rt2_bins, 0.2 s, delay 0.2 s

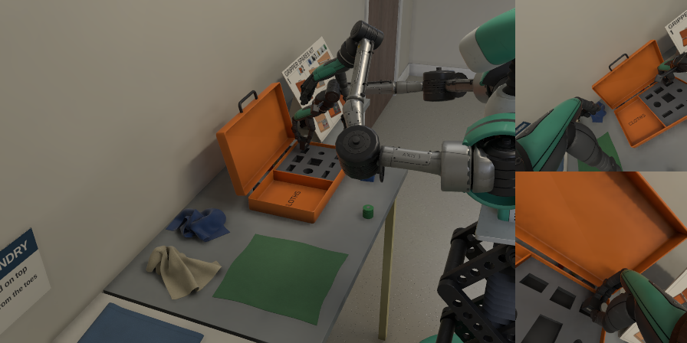R 690 -361 884, 2 -2 -100, 99 -11 2, 15, tips 16 28 125, 24 58 126, 6 59 125, -10 43 56, -22 42 51. L 495 -53 1184, 1 -1 -100, -100 0 -1, 96, tips 15 12 123, 21 -106 124, 4 -106 125, -13 -107 122, -28 -104 102. Base. Camera 25 1323 1838, 39 -77 -51, -91 -42 -6

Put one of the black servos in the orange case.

0 128 128 128 128 128 128 253 128 128 128 128 128 128 128 128 128 128 128 128 128 128 128 128 128 128 128 128 128 0 128 128 128 128 128 128 128 128 128 128 128 128 128 128 128 128 128 128
